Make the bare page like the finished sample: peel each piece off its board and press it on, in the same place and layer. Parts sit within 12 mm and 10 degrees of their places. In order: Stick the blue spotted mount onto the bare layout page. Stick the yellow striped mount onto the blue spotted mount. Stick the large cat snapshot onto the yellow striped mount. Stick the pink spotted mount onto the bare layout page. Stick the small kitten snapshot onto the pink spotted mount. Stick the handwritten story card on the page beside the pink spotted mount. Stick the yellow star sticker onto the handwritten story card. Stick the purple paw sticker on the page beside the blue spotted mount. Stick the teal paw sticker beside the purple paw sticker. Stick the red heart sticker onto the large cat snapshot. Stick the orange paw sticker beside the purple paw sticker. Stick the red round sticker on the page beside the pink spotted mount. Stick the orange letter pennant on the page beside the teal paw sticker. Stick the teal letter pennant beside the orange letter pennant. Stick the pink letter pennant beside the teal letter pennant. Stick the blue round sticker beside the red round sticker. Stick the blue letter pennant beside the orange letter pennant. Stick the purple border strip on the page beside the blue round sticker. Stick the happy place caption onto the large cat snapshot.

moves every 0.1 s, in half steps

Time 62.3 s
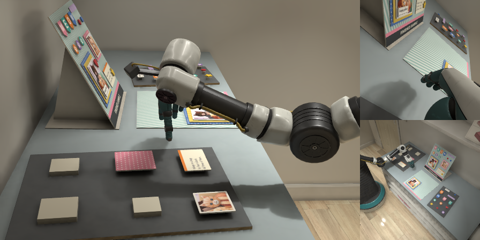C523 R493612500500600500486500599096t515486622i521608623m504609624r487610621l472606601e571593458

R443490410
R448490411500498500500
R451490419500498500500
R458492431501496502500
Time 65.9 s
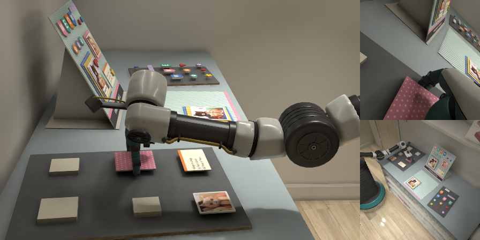C523 R478622477500600500483500599086t515495624i524596625m506597625r490540566l479539560e562585438

Rt500503500i500501500m500499500
Rt500509501i500500501m500499500r500501499l500500499
Rt501511501r500500497l501500497
Rt500508501i500496500m500496500r500500497
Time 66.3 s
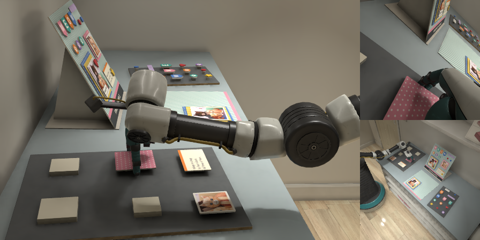C523 R478622477500600500483500599085t515498624i524598626m506598625r490540564l479539558e562585438

Rt500506501r500500497l501500497
Rm500495500r500500497l500500497
Rr500500497
hold
Rr500501498l500501499
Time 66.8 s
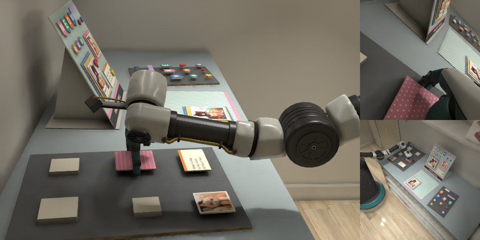C523 R478622477500600500483500599084t515497624i524596625m506597625r490540560l479539554e562585438

hold
hold
R503496500i499497501r500502499l500501499
hold
hold
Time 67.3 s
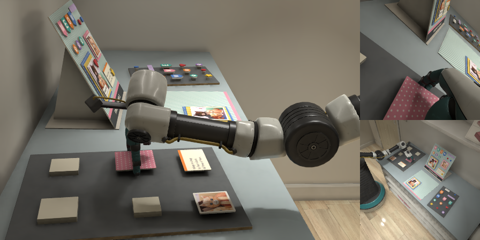C523 R478622477500600500483500599084t515497624i523597626m506597625r490542558l478541553e562585438

hold
R502480499
R504466502
R516456520500504500500
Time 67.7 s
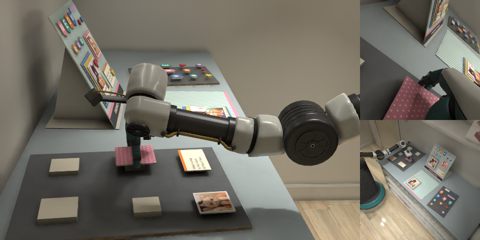C523 R478618477500600500484500599084t515497624i523596626m506597625r490542558l478541553e561585439

R530462545500510500500
R546472571500514500500
R556482586502518499500
R561488592502520499500
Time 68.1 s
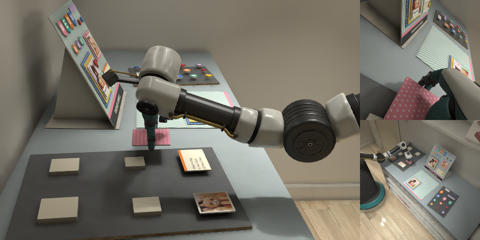C523 R488613493500600500495500600084t515497624i523597626m506597625r490542558l478541553e564587447

R559490591500520500500
R559494591500518500500
R558494589500518500500
R560496588500520500500
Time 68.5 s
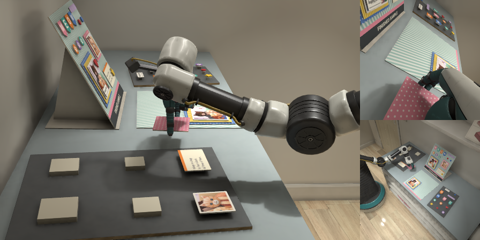C523 R500613512500600500508500600084t515497624i523597626m506597625r490542558l478541553e570590461

R559494591500520500500
R559494591502518499500
R559494591502518499500
R559494591500520500500
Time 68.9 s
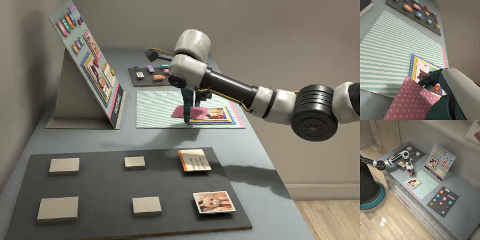C523 R510613530500600500520500598084t515497624i523597626m506597625r490542558l478541553e576589474

R558496589500520500500
R559496591500520500500
R558494586503518500500
R555494582503516500500
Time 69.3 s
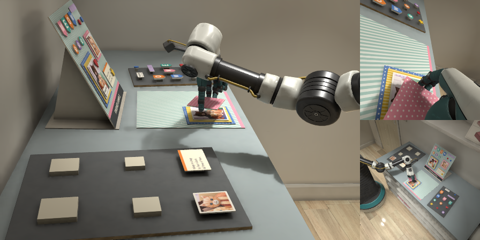C523 R523612551500600500535500594084t515497624i523597626m506597625r490542558l478541553e582584485

R548496570500514500500
R537494553500512500500
R525494534501508502500
R514496514
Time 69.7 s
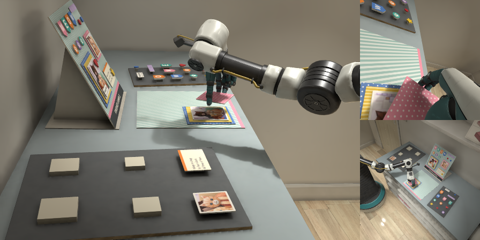C523 R529612562500600500542500591084t515497624i523597626m506597625r490542558l478541553e583580490

R508494504502502499500
hold
hold
hold
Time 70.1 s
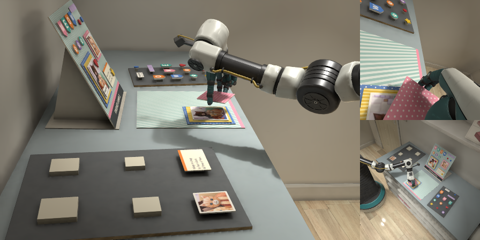C523 R530612562501600500543500590084t515497624i523597626m506597625r490542558l478541553e583579490

Ri501497501
R503496495
hold
hold
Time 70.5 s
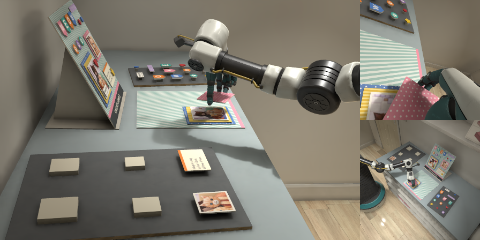C523 R530612562501600500543499590084t515497624i524597626m506597625r490542558l478541553e583579490

hold
hold
B498497502
B495494504
B492491507
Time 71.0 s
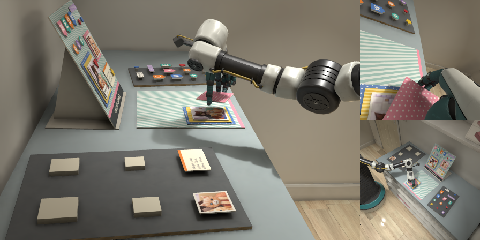C523 R529612562501600500542499591084t515497624i524597626m506597625r490542558l478541553e583579491

B489488510
B487485512
B485482514
B482480517
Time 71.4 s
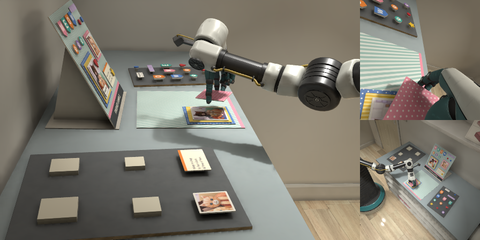C523 R528612565501600500538499592084t515497624i524597626m506597625r490542558l478541553e585579496

R503496498 B480477519
B478475520
B476472522
B475470524
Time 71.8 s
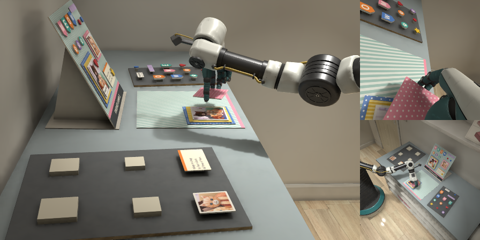C523 R526612570501600500532499595084t515497624i524597626m506597625r490542558l478541553e587579503

B474468525
B472467526
Rt501507501i499497500m500496501 B470466528
B470465529
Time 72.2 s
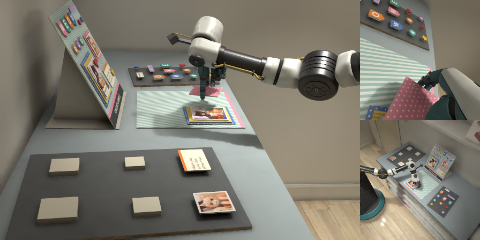C523 R523612574501600500526500597084t515497624i524596626m506597625r490542558l478541553e588579513

B469464529
B469463530
B469463530
B469463530
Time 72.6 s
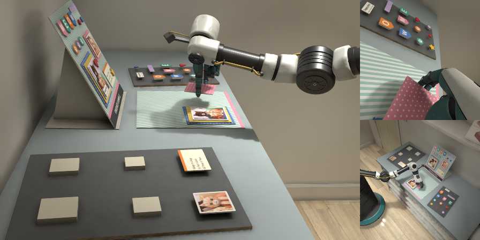C523 R518612580501600500516500599084t516497624i524596626m506596626r490542558l478541553e589579525

B469463530
B469463529
B470464528
B470465528
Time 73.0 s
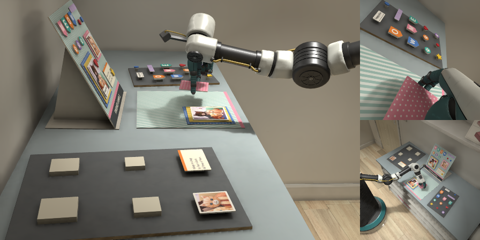C523 R514612586500600500507499600084t516497624i524596626m506596626r490542558l478541553e589579536

B472467527
B473469525
B474470524
B476472523
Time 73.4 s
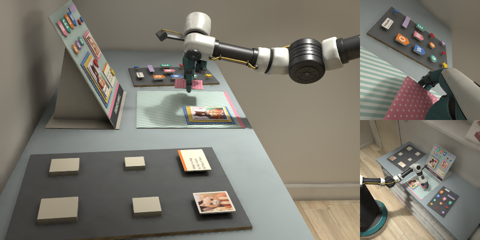C523 R510612589500600501501499600084t516497624i524596626m506596626r490542558l478541553e588579546

B478474521
B480477519
B482479517
B485482514
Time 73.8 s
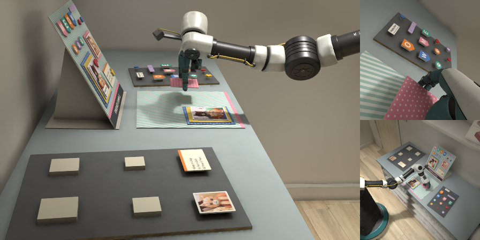C523 R506612592500600501495500600084t516497624i524596626m506596626r490542558l478541553e587579553

B487485512
B489488510
Rt499507501i501497500 B492491508
B495494505
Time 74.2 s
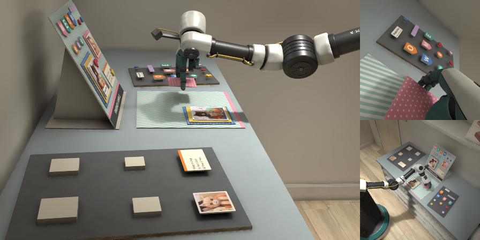C523 R504612593500600500492500600084t515497624i524596625m506596626r490542558l478541553e586579558

B497497503
hold
hold
hold
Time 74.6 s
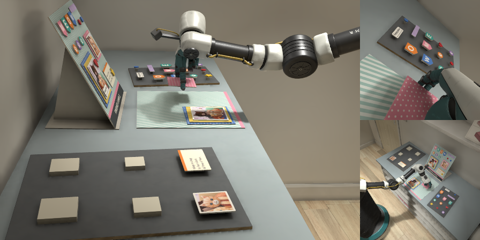C523 R504612593500600501491499600084t515497624i525596625m506596626r490542558l478541553e586579558

hold
R506498501
R507508502
R508520504
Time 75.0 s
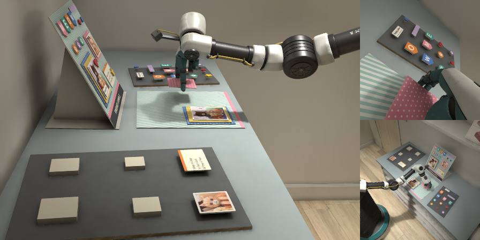C523 R504614594500600501491499600084t515497624i525596625m506596626r490542558l478541553e586580558

R508534504
R507542502498502501500
R504538502
R503526500t501505501i499498501m500497500
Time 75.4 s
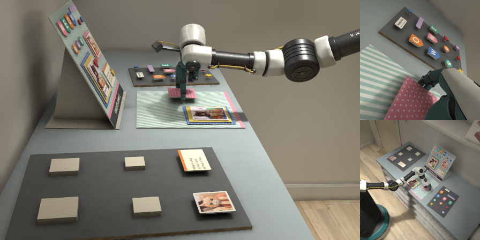C523 R505623594500600500492500600084t515497624i525596625m506596626r490542558l478541553e588582558

R504512499t500502500i500499500m500499500
Rt500499500i500501500m500501500
Rt500497500i500503500m500503500
Rt500497500i500504500m500504500
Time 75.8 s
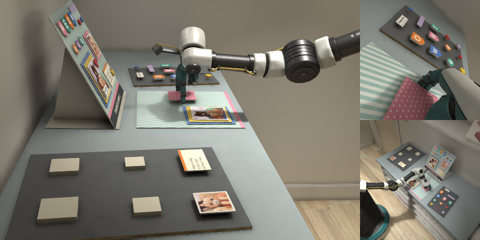C523 R505624594500600500492500600089t515494624i524599625m506598626r490542558l478541553e588583558

hold
Rt500497500i500504500m500504500r500499501l500500501
R505490493m500504500r500500503l501498503
R506482485498500501500i499501500m500504500r499501504
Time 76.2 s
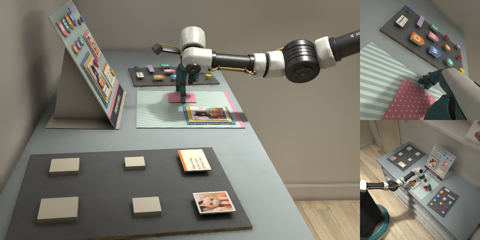C523 R505623594500600500492500600096t515491624i524604625m506603626r490542560l479540555e588583558

R505482471494500499500m500501500r500500504l500500502
R507488461492500499500m500499500l500500502
R506494459r500500502
R506500472496500501500r500500502l501499503
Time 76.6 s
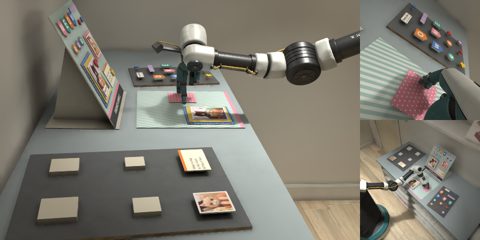C523 R505622586500600496492504600096t515491624i524603625m506603626r490542564l479539558e588584557

R506506488497500500500r500499501l500500502
R505510496r500499501
R504508499
Rr500499501
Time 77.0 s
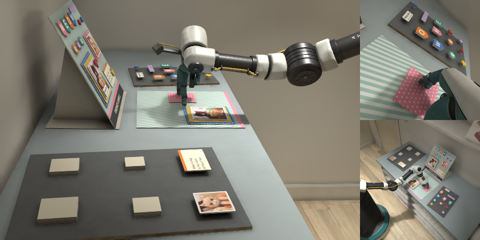C523 R505623585500600496492504600096t515491624i524603625m506603625r490541565l478539559e588585556

hold
hold
R503492498
R503476495497498500500t500506500i500495500m500494500
R506458472498490501500m500495500
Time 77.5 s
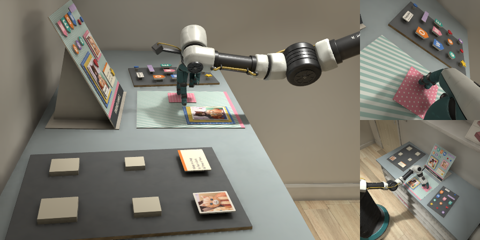C523 R505622585501600495492505600096t515491624i524603625m506603625r490540566l478539559e588584556

R509452444498482501500t500505500i500495500m500495500
R514462415500474500500t500504501
R513476398501468502500t500501500
R514486389501464502500
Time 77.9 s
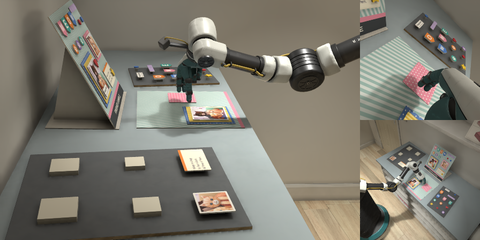C523 R507614569500600496474504597083t515498625i523596625m506597625r490540566l478539559e591589554

R513490390500464500500
R514492389500464500500
R513492388498464501500
R513492388498464501500
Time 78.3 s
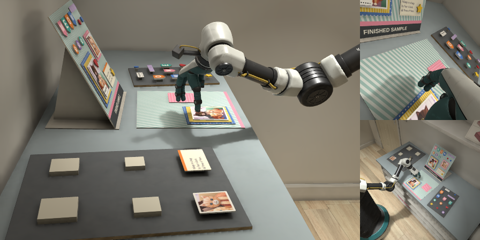C523 R510613546501600497450503587084t515498624i523596625m506597625r490540566l478539559e594596544

R511492389501464502500
R513494390501466502500
R514494389500466500500
R514494389500464500500
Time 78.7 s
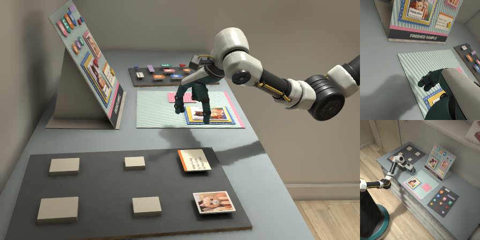C523 R512613522501600497430503571084t515498624i523596625m506597625r490540566l478539559e597600529

R513494390500464503500
R513494390500464503500
R513494390500464500500
R514494389500464500500
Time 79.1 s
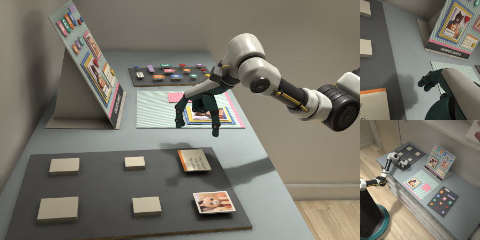C523 R514612499501600498414502550084t515498624i523596625m506597625r490540566l478539559e601601514

R514494389501464502500
R513494390500466503500
R513494390498466501500
R514494389500464500500
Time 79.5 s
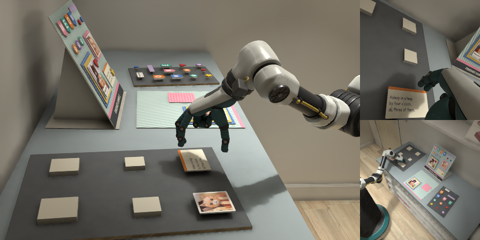C523 R516611476501600499404501527084t515498624i523596625m506597625r490540566l478539559e606598500

R514494389501464502500
R513494388500464503500
R513494390498466501500
R513492400500468500500
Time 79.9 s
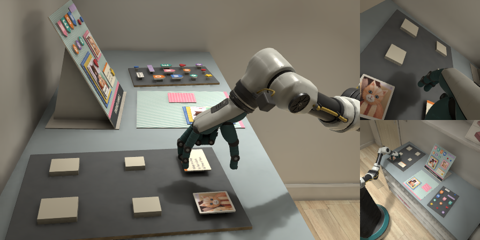C523 R519611453500600500400500501084t515498624i523596625m506597625r490540566l478539559e608592489

R512492412501472502500
R509494434500478503500
R508496455498486501500
R505498478
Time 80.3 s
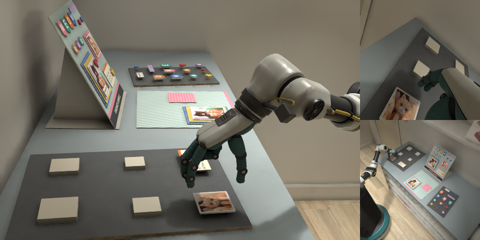C523 R520611438500600501401500484084t515498624i523596625m506597625r490540566l478539559e609586483

R504496492498498501500
R503496500
hold
R503496500500500500500
hold
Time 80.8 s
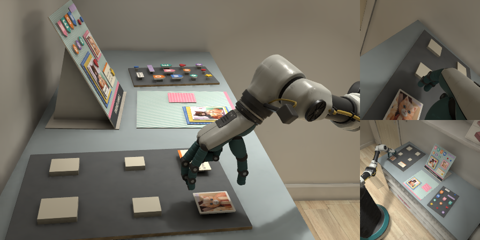C523 R520611437500600500401500483084t515498624i523596625m506597625r490540566l478539559e609586482

hold
R501498502
hold
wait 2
R502506499
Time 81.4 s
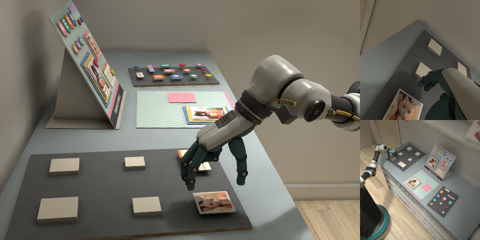C523 R520611437500600500401500483084t515498624i523596625m506597625r490540566l478539559e609586482

R502518499
R500534500
R500540500500498500500t500502500
R502538499t500507501i500498500m500497500r500500499l501500499
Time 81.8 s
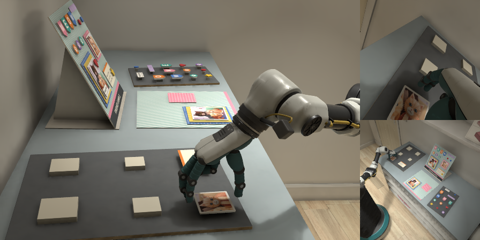C523 R520619437500600500402500483082t515499624i523596625m506596625r490540566l478539559e610587483

R503526500500500500500t500501500i501500500m500500499r500500501l501500500
R503512500i500498500m500499500
Ri500499500r500500501l500500501
hold
Rt500506500i500495500m500495500
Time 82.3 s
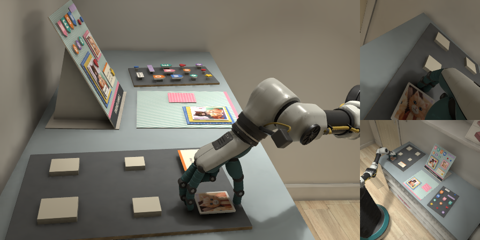C523 R520622437500600500401500483080t515500624i524594625m506595625r490540566l479539560e610588484

hold
Ri500495500m500495500
Rt500505500i500495500m500495500
Rt499500500i500495500m500495500
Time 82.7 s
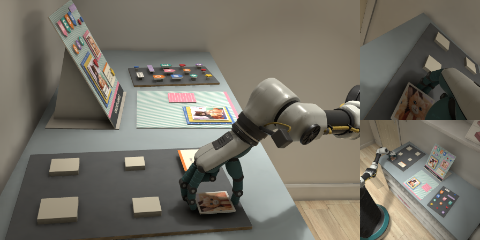C523 R520622437500600500401500483069t515505624i524588625m506589625r490540566l479539560e610588484

Ri500495500m500495500
Rt500503500i500499500m500499500
Rt501509500i500498500m500498500r500500497l500500498
hold
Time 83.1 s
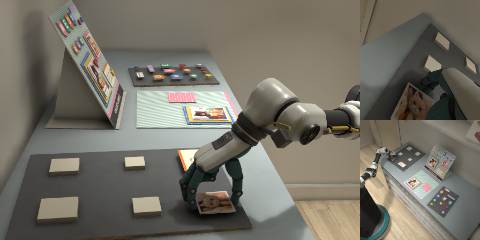C523 R520622437500600500401500483067t515505624i524587625m506587625r490540566l479539559e610588484

Ri500497500r500500497l501500497
Rt500508500m500497499r500500497
Rr500500497l500500498
Rr500500497l500500498
R503492500
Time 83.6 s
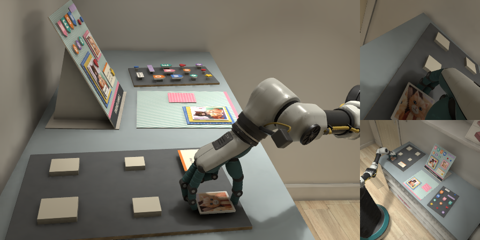C523 R520622437500600500401500483066t515506624i524587625m506587625r490540561l479539555e610588484

R503480500m500497500r500501498l500501498
R501466504
R497460528
R491462556500498500500
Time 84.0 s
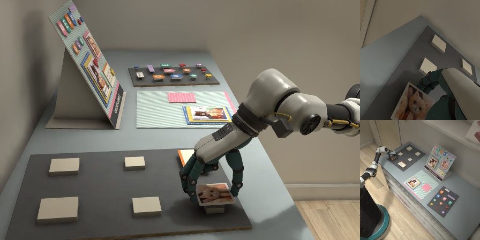C523 R519616439500600500401500483066t515506624i524587625m506587625r491541559l479540554e609588484

R485474584
R480482600500498500500
R478490607502496499500
R477492605
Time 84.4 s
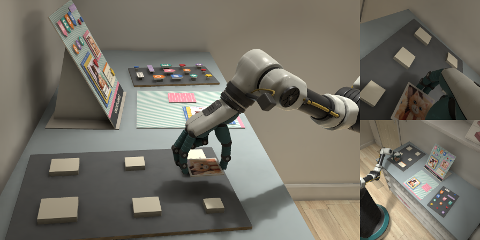C523 R515613458500600500402500481066t515506624i524587625m506587625r491541559l479540554e605594496

R478494607500498500500
R479494606500498500500
R479494609500496500500
R478494607
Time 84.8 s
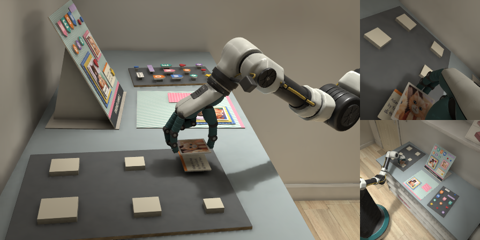C523 R509612481500600500402500479066t515506624i524587625m506587625r491541559l479540554e600599513

R477496605500498500500
R477496605500498500500
R479494606500498500500
R479494606500498500500
